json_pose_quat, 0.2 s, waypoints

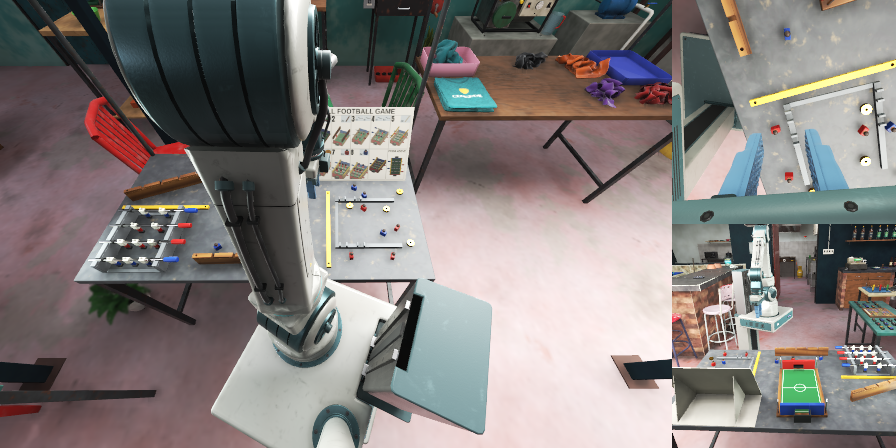R 181 -310 314, -1 0 -100, 23 -97 0, 36. Base. Head -67 56. Camera -49 85 813, 22 -52 -83, -92 -39 0
{"arm": {"position": [0.181, -0.310, 0.314], "rotation": [0.001, -0.993, -0.118, 0.004], "gripper": 0.036}, "base": [0.000, 0.000, 0.000], "head": [-1.174, 0.979]}

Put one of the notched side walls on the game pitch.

{"arm": {"position": [0.276, -0.241, 0.231], "rotation": [0.002, -0.987, -0.161, 0.003]}, "head": [-1.173, 0.978]}
